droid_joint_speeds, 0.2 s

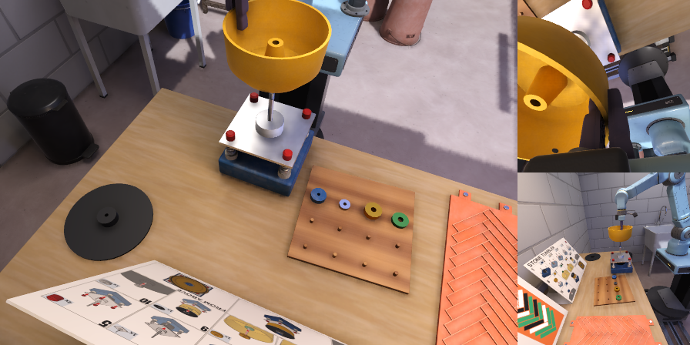R joints -9 20 -4 92 -16 78 -7, 550 64 302, 2 7 -100, -21 -97 -7, 4. Torso joints 541. Base. Camera 1016 275 605, -55 -19 -82, -37 93 3

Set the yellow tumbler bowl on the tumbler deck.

[0.00, 0.06, 0.01, 0.20, 0.13, -0.32, 0.08, 1.00, 0.000, 0.000, 0.000, 0.00]
